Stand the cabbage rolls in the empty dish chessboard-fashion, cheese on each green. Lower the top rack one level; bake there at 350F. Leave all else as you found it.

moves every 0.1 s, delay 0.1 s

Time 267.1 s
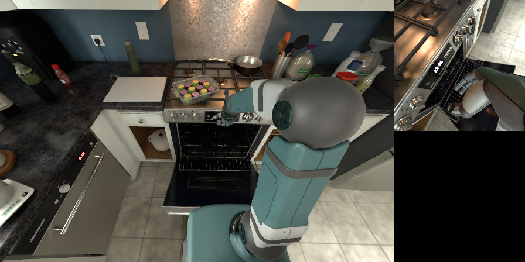C550 R525640391441565547573568497034t515522624i523571625m506571625e541538290 E500550

R483469541488531511500
R483469541488532509500
R483468542488532507500
R482471543489530505500
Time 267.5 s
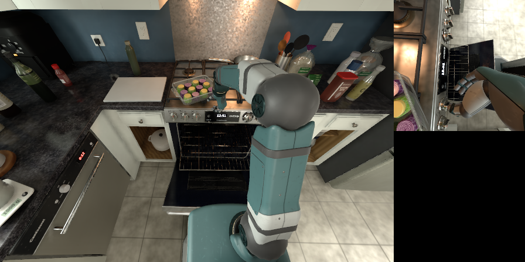C550 R519626410458568560551572453034t515522624i523571625m506571625e537546305 E500550

R480477545491527504500
R480490543494520502500
R481506539497510501500
R486512529
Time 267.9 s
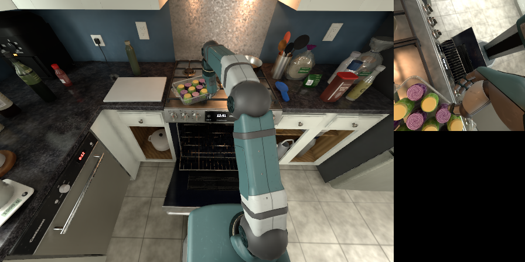C550 R512621425473574562533568434034t515522624i523571625m506571625e532559321 E500550

R494508514
R499501503
hold
hold
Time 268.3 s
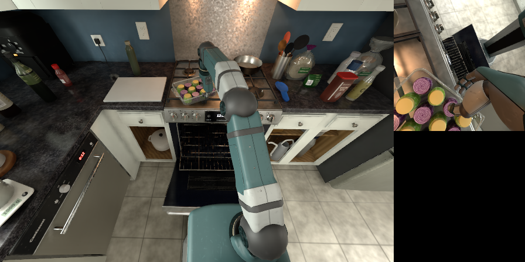C550 R510623431473574562532568434034t515522624i523571625m506571625e529569329 E500550

hold
hold
R499509503498499500500
R498519507496499499500
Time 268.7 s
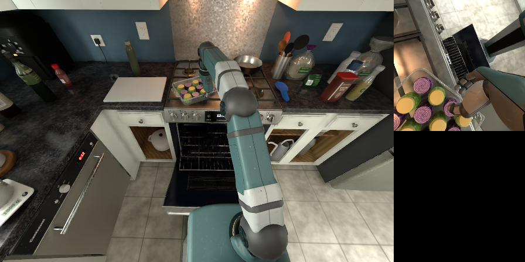C550 R509625432473574562532567433034t515522624i523571625m506571625e529570330 E500550

R498524507496500499500
R499523505496500499500
R499520503
R499520503
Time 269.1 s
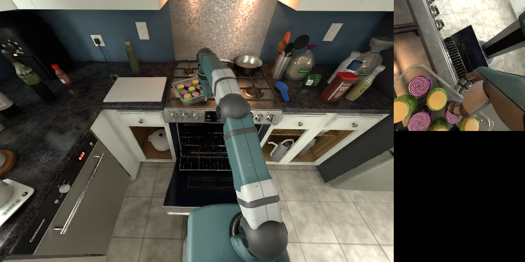C550 R509635434474578557533563430034t515522624i523571625m506571625e528579335 E500550

R498519502
R499517502t500505500i500496500m500496500
R499511503
R499505502499500500500i500495500m500496500
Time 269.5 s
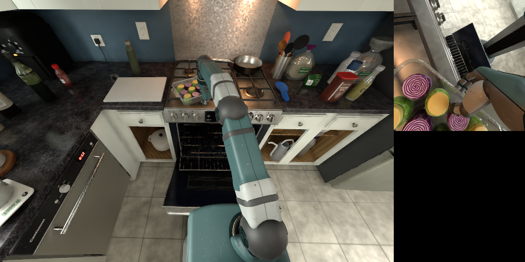C550 R508641435474578557533563430030t515524624i523569625m506569625e528581336 E500550

R499502501t500504500i500495500m500496500
R500503501499500500500i500495500m500496500
R500502501499500500500t500503500i500498500m500496500
R499502501499500500500t500503500i500501500m500501500
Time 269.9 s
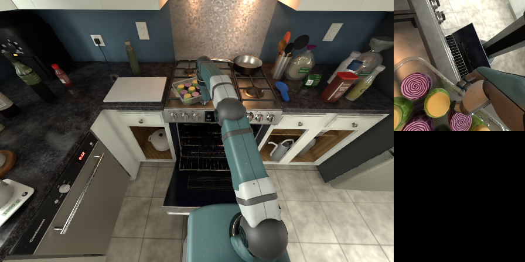C550 R508643435474579556534562429021t515529624i523564626m506565625e527584337 E500550

R499503502499500500500t500504500
R499503502499500500500
R500502501499500500500t500504500
Rt500504500
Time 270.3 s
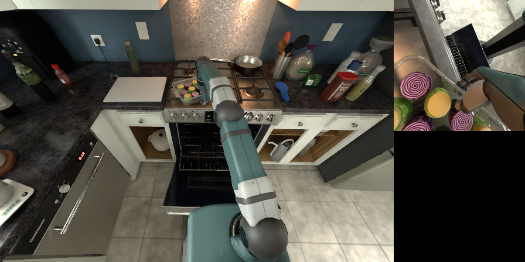C550 R508644435474580555534560428018t516533624i524565626m506566625e527587339 E500550

hold
Rt499503500
Rt499503500
Rt500503500
Rt500503500
Rt500503500
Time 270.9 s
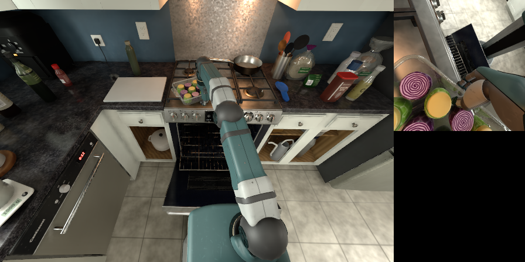C550 R508644436474580555534560428012t515539624i524566626m506566625e527588339 E500550

Rt500503500
Rt500503500
Rt501511496i499493498m500494498
Rt503523489i498486496m499488496
Rt505531481i498481493m499483492
Rt504527484
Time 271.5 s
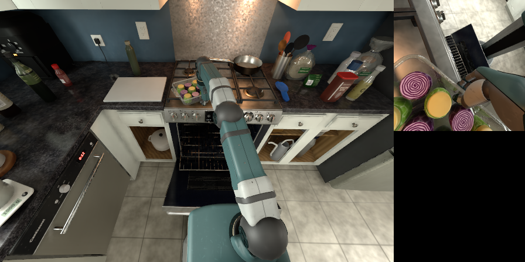C550 R508644435475580554534560427002t516546622i523563625m506564624e527589339 E500550

hold
Rm499486494
hold
hold
R500497501505500501500
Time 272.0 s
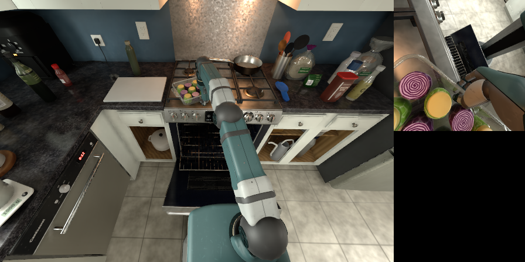C550 R508644435475581553534559427001t516546622i524562624m506562623e527590339 E500550

R500496500507500502500
R500492499507500501500
R500487498505500501500
R500484498t503526486i497482493
